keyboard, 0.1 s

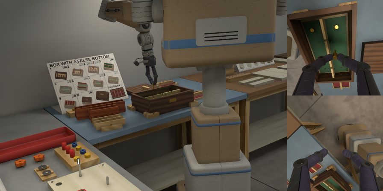R 503 308 1687, 1 100 0, -13 0 -99, 34, tips 0 -25 146, 0 25 147. L 22 420 1745, 11 99 2, -47 4 88, 7, tips 0 12 145, 0 -12 146. Base. Camera 1381, -2 27 96, 100 7 0

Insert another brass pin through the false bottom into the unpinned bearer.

R> d1 L> d24 r1 w2 i1 e7 l1 x7
